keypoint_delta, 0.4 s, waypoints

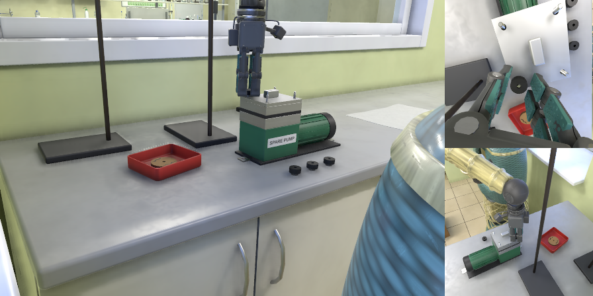R 63 153 896, -1 100 0, 5 0 -100, 33. Camera 320, 1 32 95, 100 -2 0

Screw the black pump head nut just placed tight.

R500494501496500495502500505
